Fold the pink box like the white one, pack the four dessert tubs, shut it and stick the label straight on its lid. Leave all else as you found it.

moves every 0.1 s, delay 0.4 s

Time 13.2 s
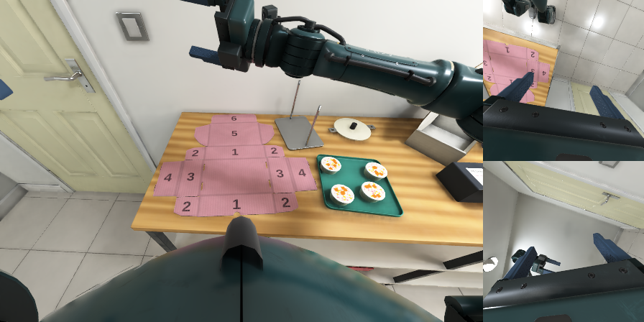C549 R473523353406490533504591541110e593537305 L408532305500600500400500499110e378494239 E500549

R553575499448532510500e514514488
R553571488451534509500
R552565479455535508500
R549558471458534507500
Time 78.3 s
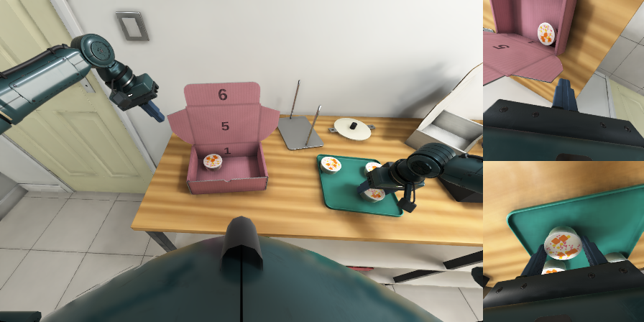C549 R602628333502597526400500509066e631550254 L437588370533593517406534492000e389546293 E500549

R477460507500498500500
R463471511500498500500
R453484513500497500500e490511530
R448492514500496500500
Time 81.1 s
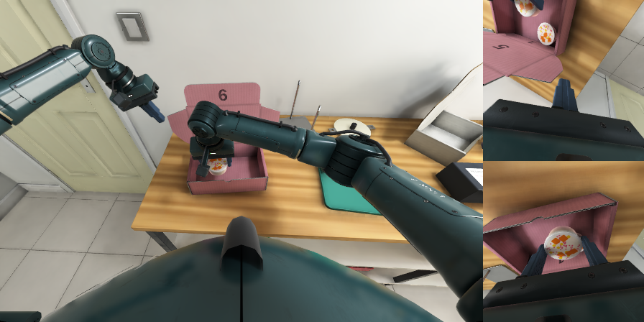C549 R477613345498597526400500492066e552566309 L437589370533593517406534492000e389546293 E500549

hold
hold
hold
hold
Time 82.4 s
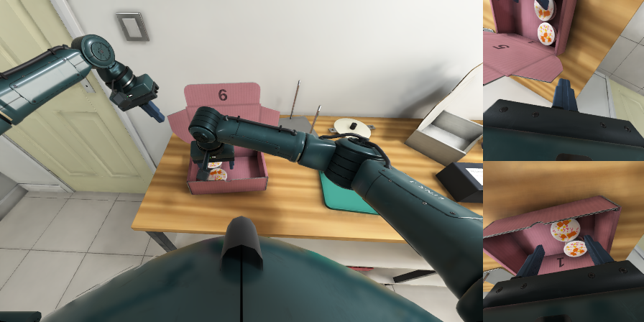C549 R480611345498597526400500492078e553566309 L437589370533593517406534492000e389546293 E500549

R555501506
R555501506500501500500e544495485
R555501506500501500500
R555502506500502500500
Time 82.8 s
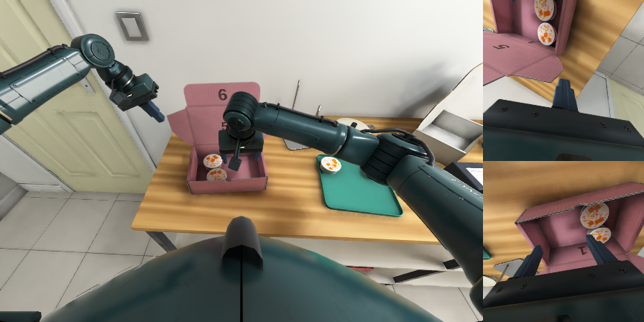C549 R500606347498596526400499493085e572564308 L437588370533593517406534492000e389546293 E500549

R554504507500503500500
R554506509500503500500
R554508510499504499500
R553509510499505499500
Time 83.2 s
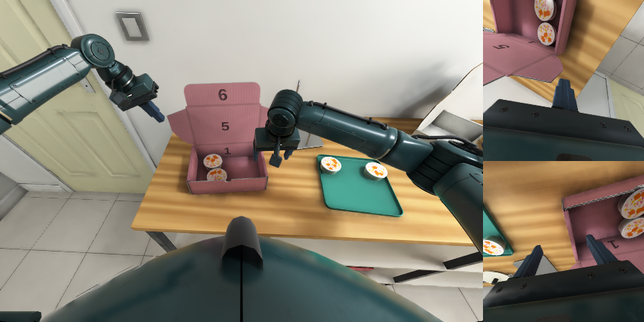C549 R523607350498597526400500495085e591563302 L437588370533593517406534492000e389546293 E500549

R553509511500505500500e523493481
R553509511500504500500
R552508510500504500500
R544507509500504500500
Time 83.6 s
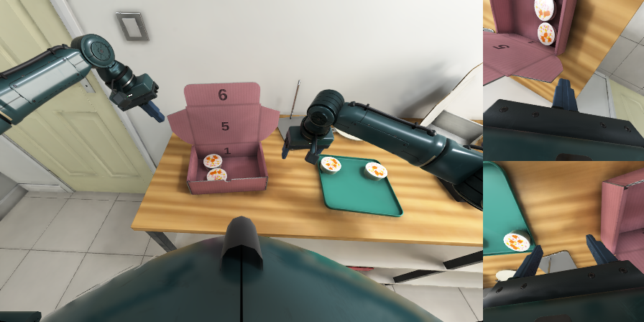C549 R546609354500597526400500499085e605562292 L437588370533593517406534492000e389546293 E500549

R534506507500503500500
R519504504
hold
hold
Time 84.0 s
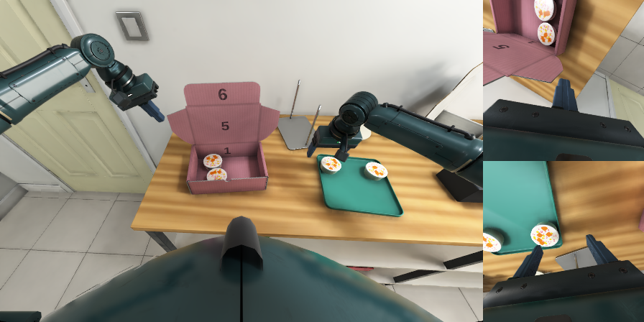C549 R569613359501597526400500506085e614560284 L437588370533593517406534492000e389546293 E500549

hold
hold
R499515500
R499529500500500500497
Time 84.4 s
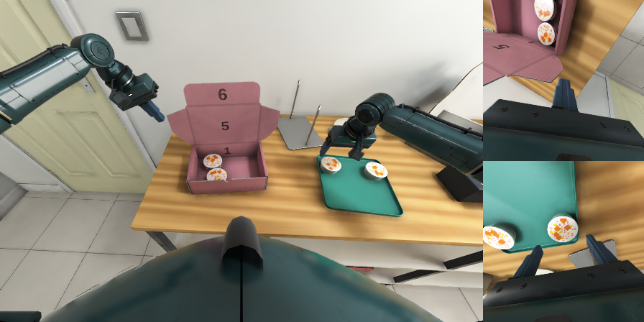C549 R578614361502597526400500509085e616559282 L437588370533593517406534492000e389546293 E500549

R499533499
R500526500500500500497
R500515500
hold
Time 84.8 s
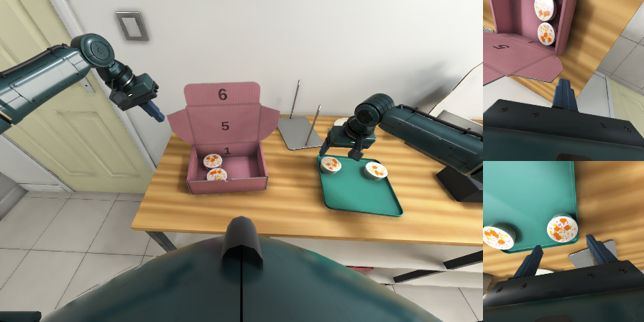C549 R578616361502597526400500509085e616560282 L437588370533593517406534492000e389546293 E500549

R500500500
R500500500501500500497
hold
R500500500500500500497
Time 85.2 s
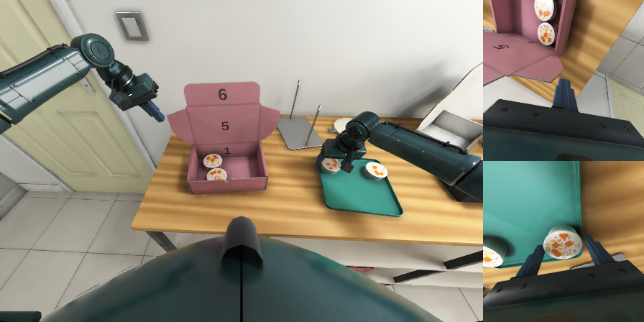C549 R578628361502597525400500509079e614564282 L437588370533593517406534492000e389546293 E500549

hold
R500499500500500500497
hold
R500500500500500500497
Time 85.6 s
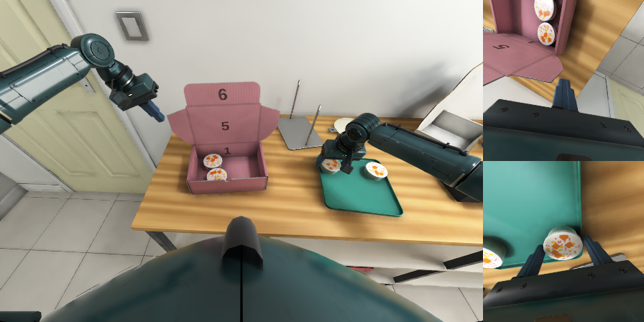C549 R578628361502597526400500509076e614564282 L437588370533593517406534492000e389546293 E500549

hold
R500500500500500500497
hold
R500500500500500500497
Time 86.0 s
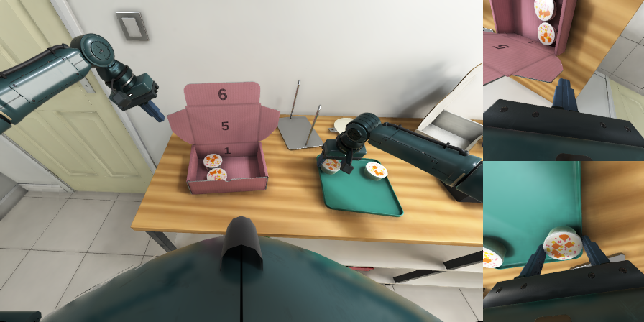C549 R578628361502597526400500509070e614564282 L437588370533593517406534492000e389546293 E500549

R500500500500500500497
R500500500500500500497
R500500500500500500497
R500500500500500500497
R500498500500500500497
R500485500500500500497
R498469501e504486502
R488458501500499500497
R476458501500498500500
R462469503500496500500
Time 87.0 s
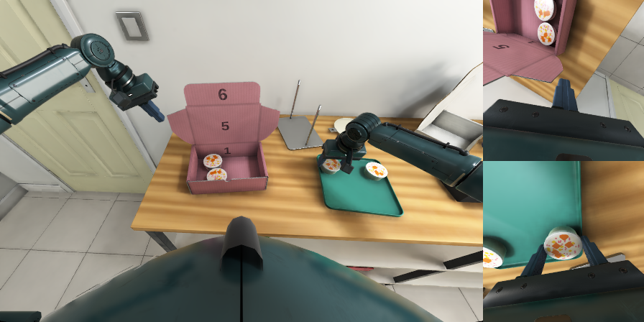C549 R578627360502597526400500509066e614564282 L437588370533593517406534492000e389546293 E500549

R452481503500495500500
R446489503500494500500
R445491503500494500500e472500526
R446492503500494500500
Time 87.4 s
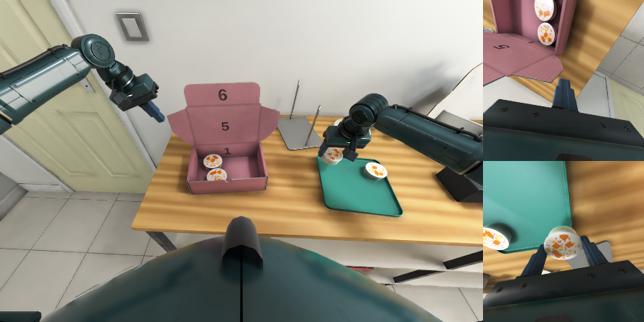C549 R573613361502597526400500507066e615559284 L437588370533593517406534492000e389546293 E500549

R446492503500494500500
R446495503500495500500
R446497503
R445499504
